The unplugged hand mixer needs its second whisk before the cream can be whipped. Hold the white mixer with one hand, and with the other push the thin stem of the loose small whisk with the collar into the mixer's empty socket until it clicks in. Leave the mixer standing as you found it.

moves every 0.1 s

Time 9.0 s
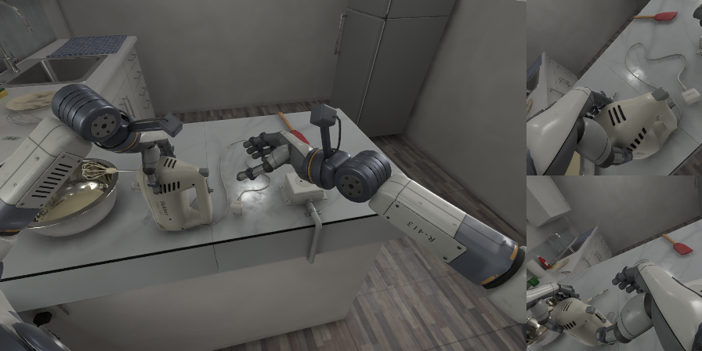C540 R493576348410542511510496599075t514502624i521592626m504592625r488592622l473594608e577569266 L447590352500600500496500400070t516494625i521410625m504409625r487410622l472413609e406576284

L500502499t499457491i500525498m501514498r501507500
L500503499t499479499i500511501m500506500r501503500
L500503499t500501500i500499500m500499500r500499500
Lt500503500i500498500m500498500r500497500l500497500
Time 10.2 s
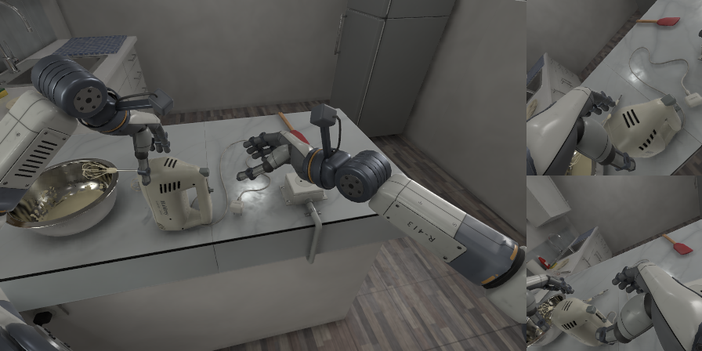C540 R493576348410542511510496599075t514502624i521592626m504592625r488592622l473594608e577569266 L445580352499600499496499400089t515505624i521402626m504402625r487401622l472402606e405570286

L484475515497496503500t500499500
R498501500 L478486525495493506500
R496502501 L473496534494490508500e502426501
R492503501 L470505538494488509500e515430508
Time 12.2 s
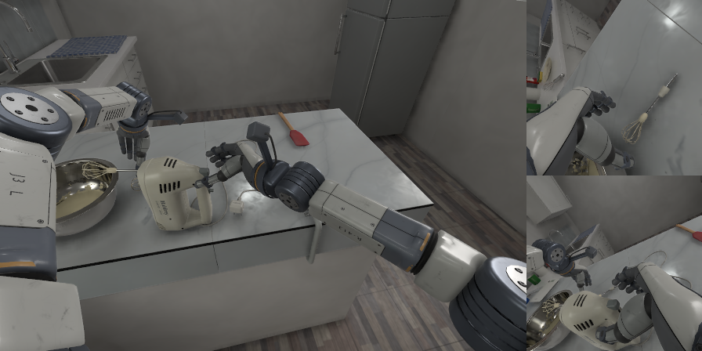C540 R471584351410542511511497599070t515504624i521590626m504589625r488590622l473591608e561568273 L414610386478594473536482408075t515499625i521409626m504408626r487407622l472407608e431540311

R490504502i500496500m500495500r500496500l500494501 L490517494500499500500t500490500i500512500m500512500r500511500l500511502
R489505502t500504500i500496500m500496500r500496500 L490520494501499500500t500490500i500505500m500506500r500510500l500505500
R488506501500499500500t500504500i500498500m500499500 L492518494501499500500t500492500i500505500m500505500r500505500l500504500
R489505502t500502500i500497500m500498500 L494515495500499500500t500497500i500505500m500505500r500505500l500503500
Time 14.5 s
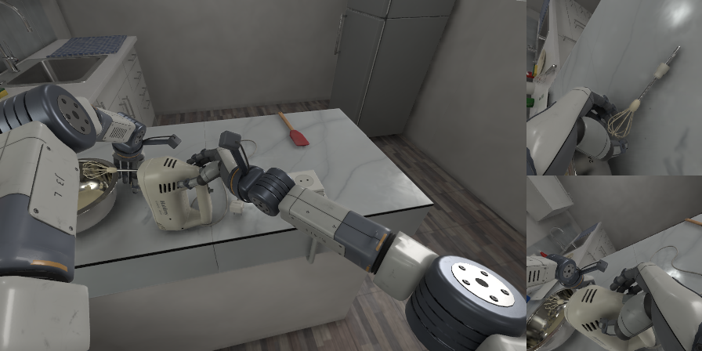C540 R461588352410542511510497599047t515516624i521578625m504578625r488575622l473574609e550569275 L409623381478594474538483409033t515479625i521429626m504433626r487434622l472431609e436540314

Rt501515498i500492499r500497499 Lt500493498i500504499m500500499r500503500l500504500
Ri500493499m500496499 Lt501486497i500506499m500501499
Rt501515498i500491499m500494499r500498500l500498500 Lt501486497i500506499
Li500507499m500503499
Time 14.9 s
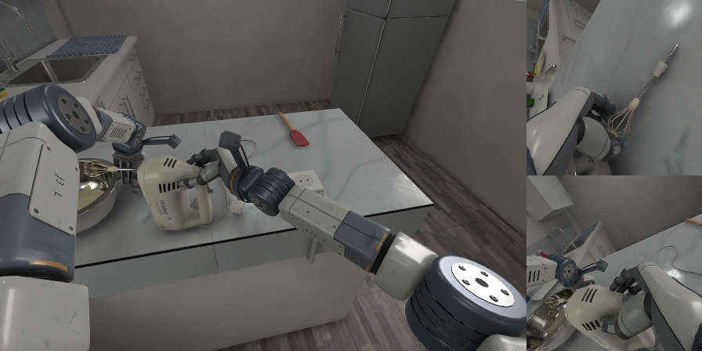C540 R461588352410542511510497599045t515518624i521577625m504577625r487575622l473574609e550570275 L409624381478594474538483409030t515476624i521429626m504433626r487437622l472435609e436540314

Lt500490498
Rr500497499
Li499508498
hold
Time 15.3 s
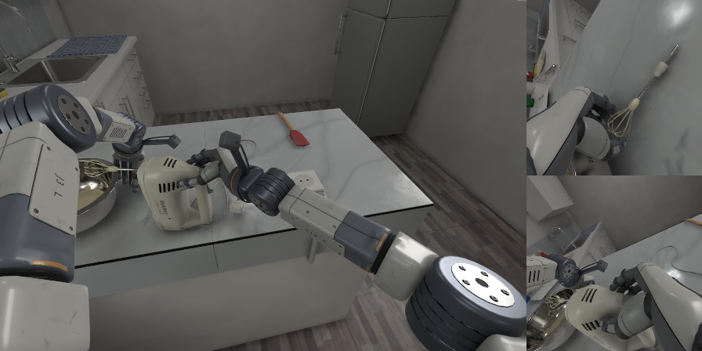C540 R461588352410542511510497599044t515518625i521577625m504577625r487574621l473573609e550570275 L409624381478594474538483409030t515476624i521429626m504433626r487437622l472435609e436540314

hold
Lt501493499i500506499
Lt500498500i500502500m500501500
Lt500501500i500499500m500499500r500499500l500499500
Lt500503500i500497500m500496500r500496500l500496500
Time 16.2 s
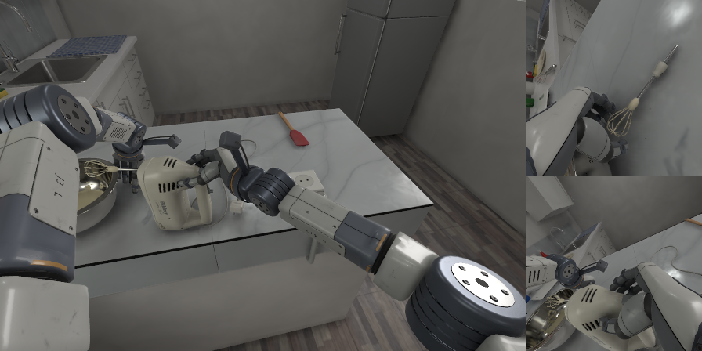C540 R461588352410542511510497599044t515518625i521577625m504577625r487574621l473573609e550570275 L409623381478594474538483409038t515480624i521425625m504428626r487432622l472430609e436540314

hold
L501499500
L502498501
L501498501
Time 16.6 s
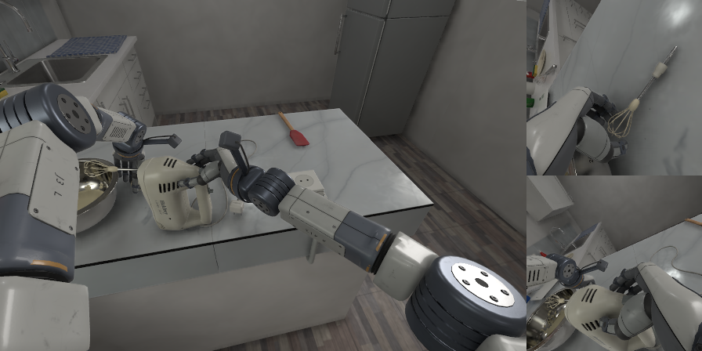C540 R461588352410542511510497599044t515518624i521577625m504577625r487575622l473573609e550570275 L409623381478594474538483409038t515480624i521427626m504427626r487426622l472424609e436539314

hold
hold
Lt500494500i500506500m500506500r500506500l500505500
hold
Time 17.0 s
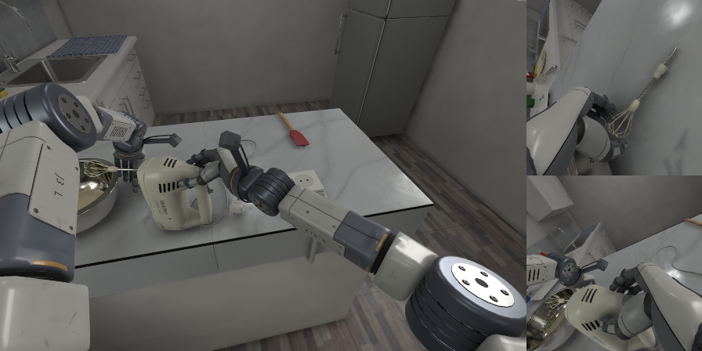C540 R461588352410542511510497599044t515518624i521577625m504577625r487575622l473573609e550570275 L409623382478594474538483409034t515478625i521428626m504430626r487429622l472427609e436539314

Lt500499500i500502500m500506500r500506500l500505500
Lt501498499i500504499m500501499r500507500l500507500
Lt501491498i500506498m501501499
Lt501485497i500508498m501502499
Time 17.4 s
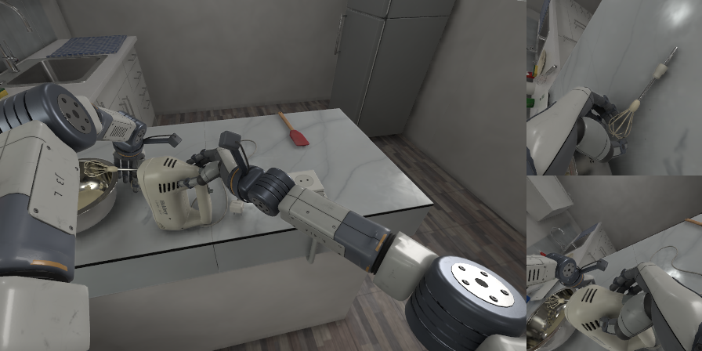C540 R461588352410542511510497599044t515518624i521577625m504577625r487575622l473573609e550570275 L409623382478594474538483409033t515478624i521430626m504432625r487437622l472434609e436539314

Lt501482496i499509498m500503499
Li499510498m500504499
Lt501485497
hold
hold
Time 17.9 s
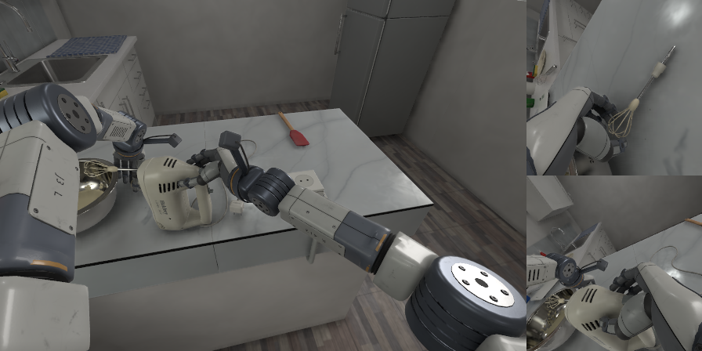C540 R461588352410542511510497599044t515518624i521577625m504577625r487575622l473573609e550570275 L409623382478594474538483409031t515477624i521429626m504432625r487437622l472435609e436539314

Rt500523495i499487498m500492499r501497500 L504492503t502477494i499515496m500506498
Rt501531492i499483497m500490498r501496499 L507483506t503470490i499519495m500509497
Rt501531491i499483496r501495499 L510475509t503469489i499520494
Rt502532491i499481496m501489497l500499500 L512470510i499521494m501509497l501501500
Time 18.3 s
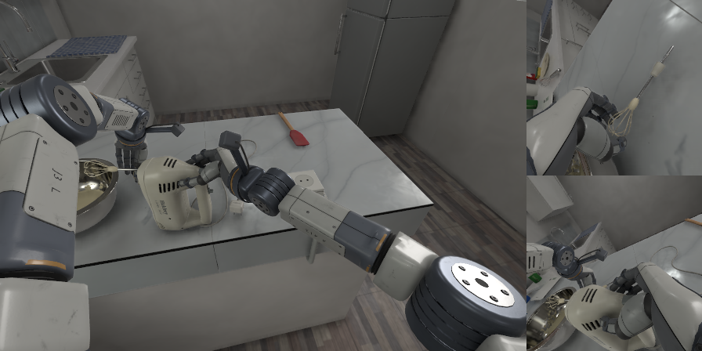C540 R461588352410542511510497599043t515519624i521577625m504577626r488574622l473572609e550570275 L412615385478594474538484409029t515475624i521429626m503432625r487437622l472435609e437537314

L512467509
L510464507
L505459503501501499500
L501453499503501499500
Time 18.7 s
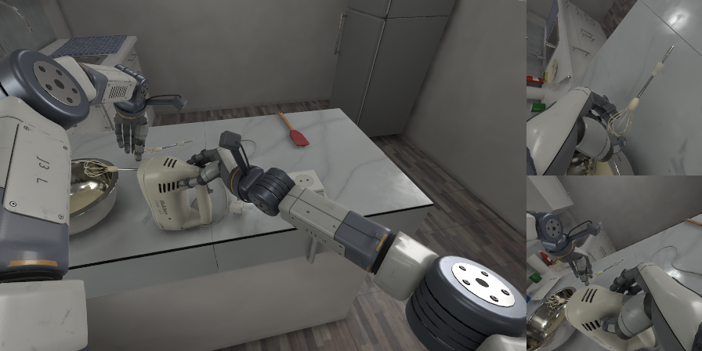C540 R461588352410542511510497599043t515519624i520576625m504576625r488574622l472572609e550569275 L416598387479595476537485408029t515475624i521429626m504432625r487437622l473436609e438531312

L497451494504501499500
L496453492504501498500
L496463493503501499500e493479485
L497476495502501499500
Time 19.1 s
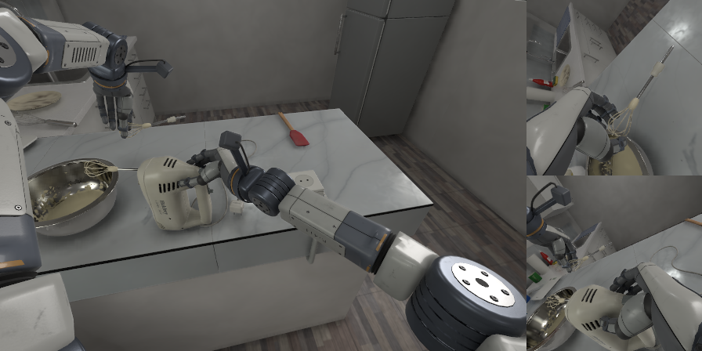C540 R461588352410542511510496599043t515519624i520576625m504576625r488574622l472572609e550570275 L415580384480596481535489407029t515475624i521429626m504432625r487437622l473436609e434519305

L499489498
hold
hold
L500500500
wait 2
L499501499
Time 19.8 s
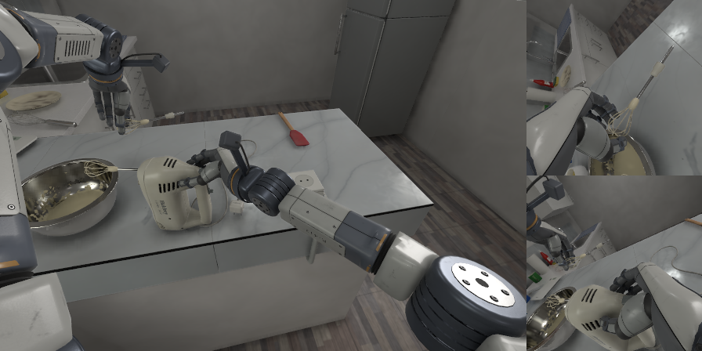C540 R461588352410542511510497599043t515519624i520576625m504576625r488574622l472572609e550570275 L414579384481596482535489407029t515475624i521429626m504432625r487437622l473436609e433518303

L498502497501501500500
L497503494501502500500e489498492
L497503493501502499500e484501490
L496504492502502499500e481502488
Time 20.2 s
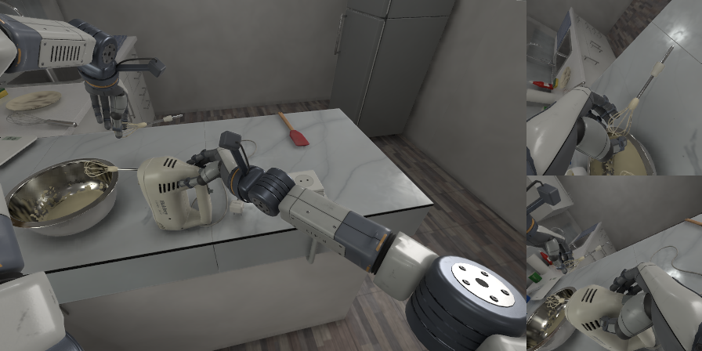C540 R461588352410542511510497599043t515519624i520576625m504576625r488574622l472572609e550570275 L413580382481597484532490406029t515475624i521429626m504432625r487437622l473436609e429518301

L497504491503503499500e478503485
L497504489503504499500e475507484
L497504490503505499500e472513483
L497503490503506498500t502471490e470519483
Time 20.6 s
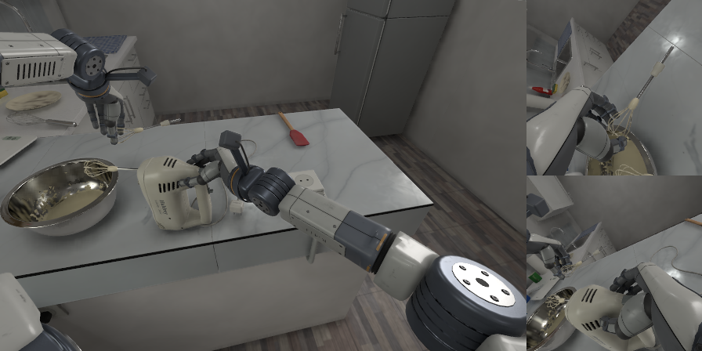C540 R461588352410542511510497599043t515519624i520576625m504576625r488574622l472572609e550570275 L412582378482598490525495403029t515475624i521429626m504432625r487437622l473436609e418521294

L498501491503506498500e471525484
L499500492503506498500e473533487
L499499494503505499500e477538489
L498498496503505499500t501478494i500518496m501507498e483540493
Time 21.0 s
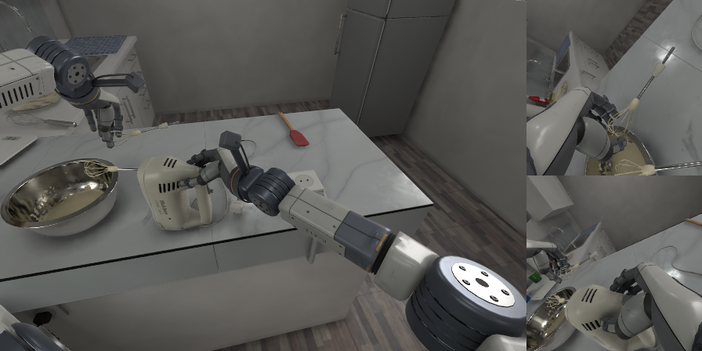C540 R461588352410542511510497599043t515519624i520576625m504576625r488574622l472572609e550569275 L413582375484599496517499401030t514475624i521429626m504432625r487437622l473436609e407534288

L498497496502504499500t501480494i500517496e489542498
L499496497502504499500e494543500
L498496497502503499500t502479494i499516496m500507498e499537503
Re500499500 L497495497502503498500e500528501
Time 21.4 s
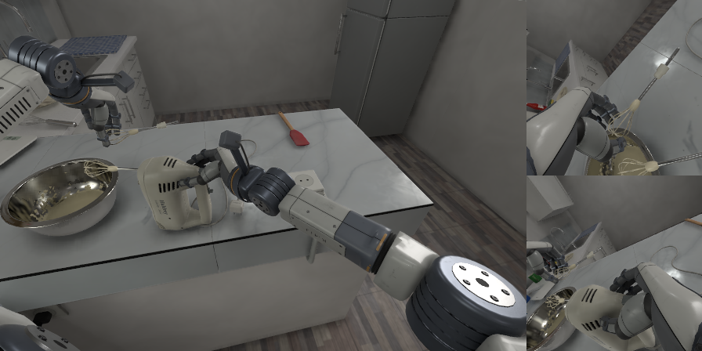C540 R461588352410542511510497599043t515519624i520576625m504576625r488574622l472572609e550570275 L413580374486599501511503401030t513475624i522429626m504432625r487437622l473436609e404552288

L495492496503503498500e500519499
L493490496504502498500e499515496
L490486495505501497500e499513496
Rt503532490i500482496r499496500 L486483494505499496500e500513497
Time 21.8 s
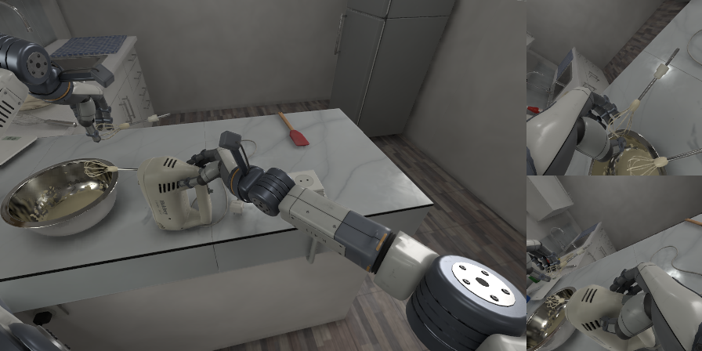C540 R461588352410542511510497599043t515519624i520576625m504576625r488574622l472572609e550569275 L409575373490599508509509401030t513475624i522429626m504432625r487437622l473436609e404560287

L479482491506496496500t503479494e501516497
L476485488506493497500e503520498
L477490487505491498500t504477494i498517496e506522501
Rr501495499 L482495489503492498500t504474492i498519494m501508497e506517502
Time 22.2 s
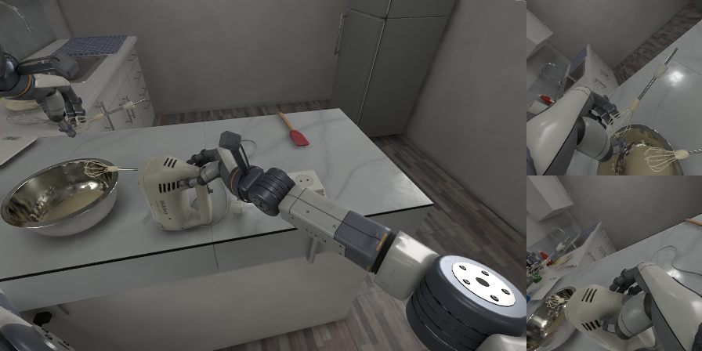C540 R461588352410542511510496599042t515519624i521577625m504577625r487574622l472572609e550569275 L400569368494599516519517403030t514475624i522429626m504432625r487438622l473436609e405568286

L487498491502494499500t504471491i498520494e505513502
L491500493501496499500t504470490i499521494m501509497e504510501
L495500496e503505502
L499500499500499500500e501501500
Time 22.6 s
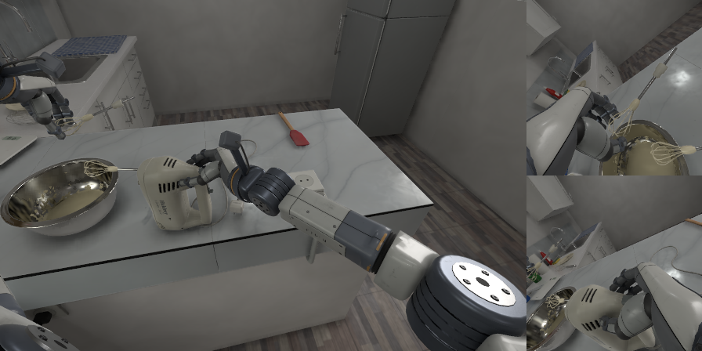C540 R461588352410542511510496599043t515519624i521577625m504576625r488574622l472572609e550569275 L397569366494598517524518405029t515475624i522429626m504433625r487437622l473436609e407573287

L500500500
hold
hold
L500501498502501501500
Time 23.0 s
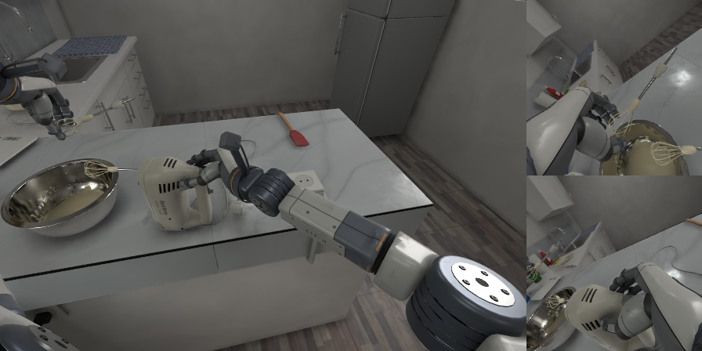C540 R461588352410542511510496599043t515519624i521577625m504576625r488574622l472572609e550569275 L397569366494598517525518405029t515475624i522429626m504433625r487437622l473436609e407573287

L499503495505502503500
L497506490508504504500
L496507486510505506500
L495508483512506507500
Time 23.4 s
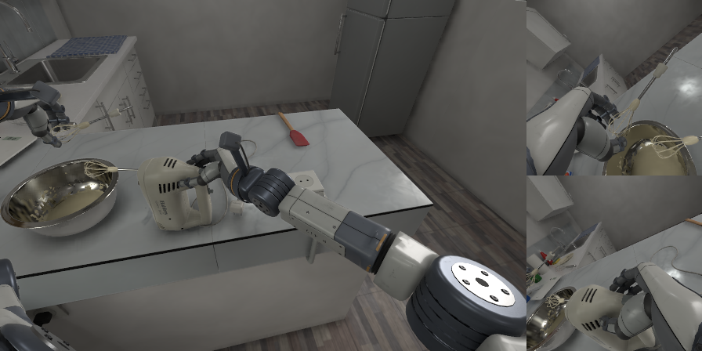C540 R461588352410542511510496599043t515519624i521577625m504576625r488574622l472572609e550569275 L396571362488594531517533407029t515475624i522429626m504433625r487437622l473436609e410583284

L495509482513507507500
L495510482513507507500
L494510482514506508500
L494510482514506508500
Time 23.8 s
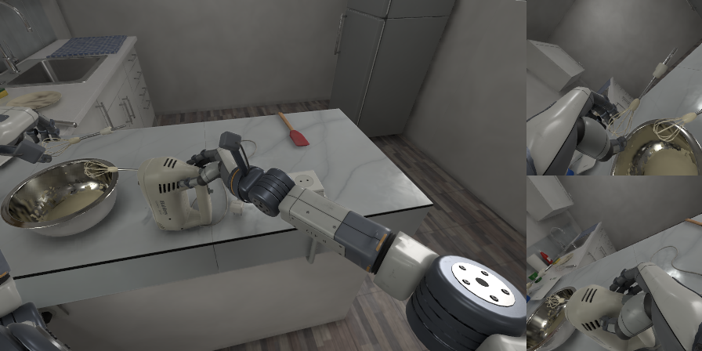C540 R461588352410542511510496599043t515519624i521577625m504576625r488574622l472572609e550569275 L393575355483584552503553415029t515475624i522429626m504433625r487437622l473436609e417598275

L495510482513507507500
L495510482513507507500
L494511483513507507500
L495515486513507507500
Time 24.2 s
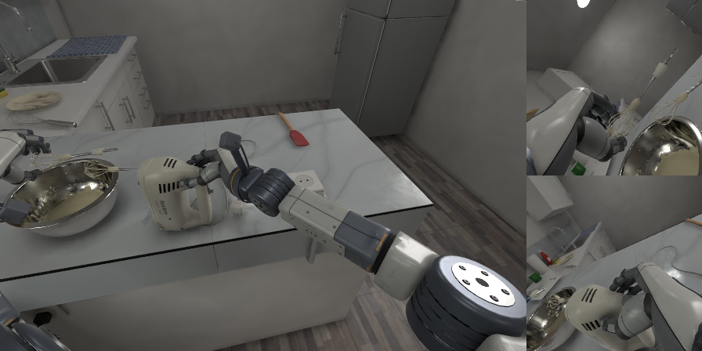C540 R461588352410542511510496599042t515519624i521577625m504576625r488574622l472572609e550569275 L391579348481569570488569428029t515475624i522429626m504433625r487437622l473436609e426608267

L496521490514506508500
L497527496513505507500
L498529501510505506500
L498524503507504505500t505470489m500508497
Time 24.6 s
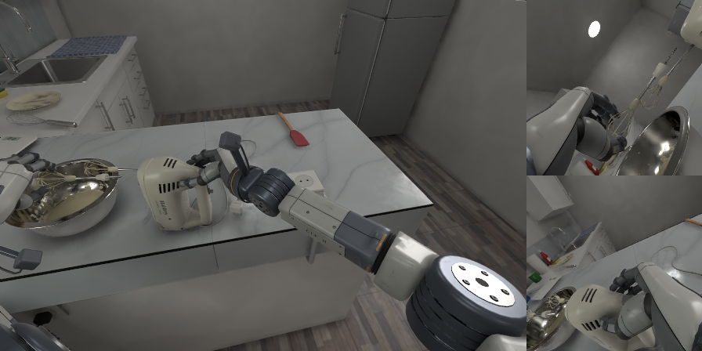C540 R461588352410542511510496599043t515519624i521577625m504576625r488574622l472572609e550569275 L390589347481554582476579443029t515475624i522429626m504433625r487438622l473436609e436614261

L499517503505503503500
L500509502503502502500
hold
Li498522493
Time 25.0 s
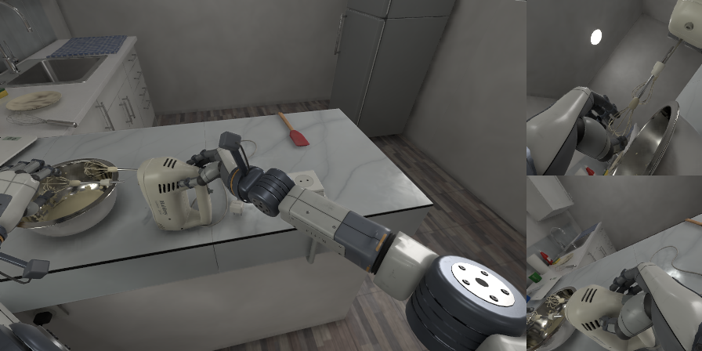C540 R461588352410542511510496599042t515519624i521577625m504576625r488574622l472572609e550569275 L390592348482550585473580447029t516475624i522429626m503433625r487438622l473436609e438615262

hold
hold
L503500500
L505500501500501500500
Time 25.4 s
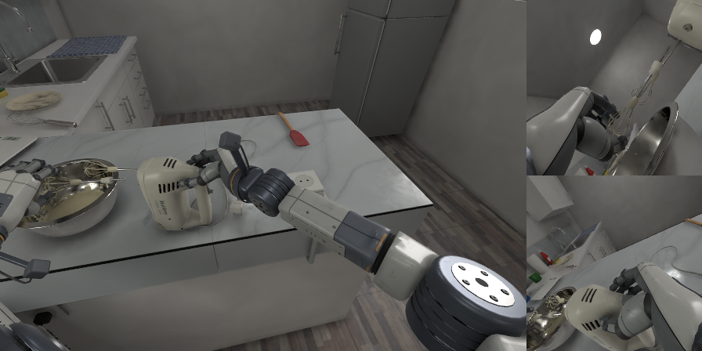C540 R461588352410542511510496599042t515519624i521577625m504576625r488574622l472572609e550569275 L391592348482550585473580447029t516474624i521428626m503433625r487438622l473436609e438615261

L505499502500501501500t502471490
L505499502500502501500
L505499501
L505499501500501501500
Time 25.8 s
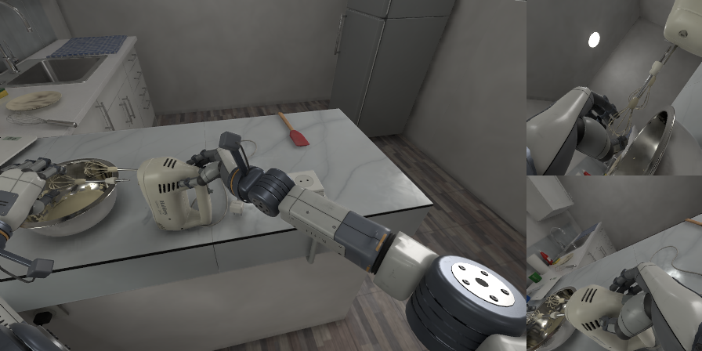C540 R461588352410542511510496599043t515519624i521577625m504576625r488574622l472572609e550569275 L393592349483550585471580448029t516475624i521428626m503433625r487438622l473436609e438615261

L506500501500501501500
L506500502
L506500502500502500500
L505500501t501471490
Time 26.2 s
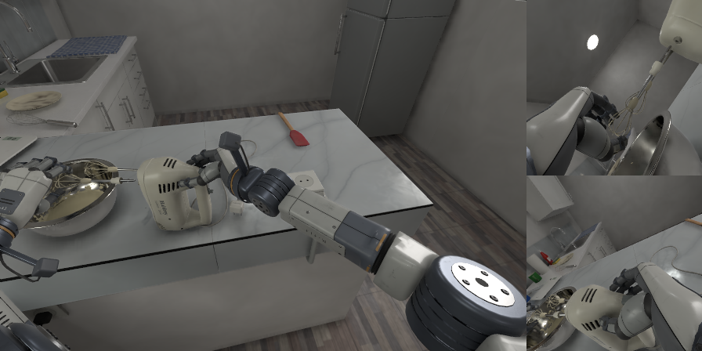C540 R461588352410542511510496599043t515519624i521577625m504576625r488574622l472572609e550569275 L396592350485550585469580448029t516475624i521428626m503433625r487438622l473436609e439616261

L504500500500501501500
L505500500
L505500500
L505500500
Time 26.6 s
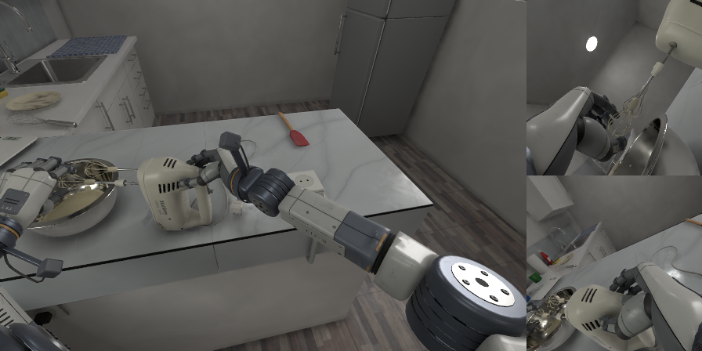C540 R461588352410542511510496599043t515519624i521577625m504576625r488574622l472572609e550569275 L398592350485549586468579448029t515475624i521429626m503433625r487438622l473436609e440616261

L505500500
L505500500
L505500500
L504500500
